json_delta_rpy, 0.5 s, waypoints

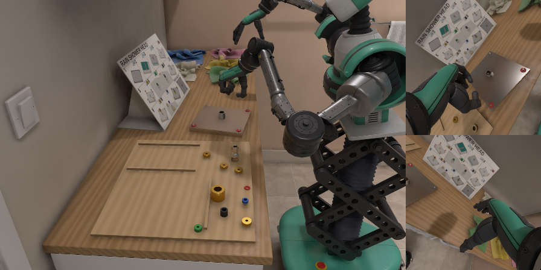R 400 -328 239, 0 0 -100, 100 0 0, 96, tips 15 -12 123, 21 106 124, 4 106 125, -13 107 122, -28 104 102. L 462 47 138, 0 -1 -100, -87 49 0, 13, tips 18 -27 106, 17 -67 108, 7 -44 74, -10 -40 66, -21 -39 60. Base. Camera 446 1185 625, 10 -87 -49, -100 -10 -3

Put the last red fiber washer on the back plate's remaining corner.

{"right": {"position": {"x": -0.1, "y": 0.1, "z": 0.1}}, "left": {"position": {"x": 15.4, "y": 137.6, "z": 23.4}, "rotation": {"roll": 0.3, "pitch": -0.4, "yaw": 0.5}, "grip": 0.13, "thumb": {"thumb_x": 0.0, "thumb_y": -0.4, "thumb_z": 0.5}, "middle": {"middle_x": 0.0, "middle_y": -0.1, "middle_z": -0.6}, "ring": {"ring_x": 0.0, "ring_y": -0.1, "ring_z": -0.1}, "little": {"little_x": 0.3, "little_y": 0.1, "little_z": 0.1}}}
